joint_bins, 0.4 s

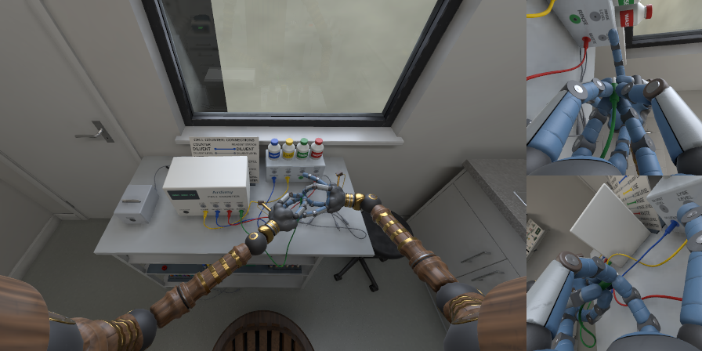R joints 75 39 -97 76 133 -64 78, 652 -175 970, 24 97 -8, -7 -7 -100, 0, tips 0 -9 163, 115 0 177, 0 10 163, -116 0 177. L joints 74 18 -124 99 -52 -9 -74, 618 -166 971, 73 -68 -9, 48 41 77, 11, tips 0 17 178, 16 0 179, 1 -13 179, -13 0 180. Torso joints 505. Base. Head 0 50. Camera 112 -2 1745, 64 0 -77, 0 -100 0

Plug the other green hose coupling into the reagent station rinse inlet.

128 128 128 128 128 128 128 9 128 123 128 132 128 126 128 133 129 124 128 126 128 128 128 128 128 128 128 0 128 128 128 128 128 128 128 128 128 128 128 128 128 128 128 128 128 128
